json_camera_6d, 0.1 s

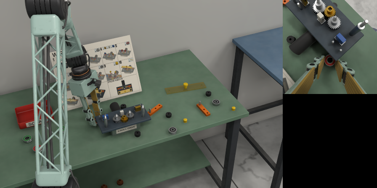R -221 115 1930, 19 83 53, -48 55 -68, 40. Base. Camera 1298, -4 -79 -61
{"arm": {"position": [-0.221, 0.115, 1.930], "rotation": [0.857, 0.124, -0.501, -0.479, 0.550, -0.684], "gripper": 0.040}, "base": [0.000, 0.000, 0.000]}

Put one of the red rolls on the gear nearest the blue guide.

{"arm": {"position": [-0.229, 0.100, 1.945], "rotation": [0.858, 0.125, -0.498, -0.478, 0.548, -0.687], "gripper": 0.001}, "base": [0.000, 0.000, 0.000]}
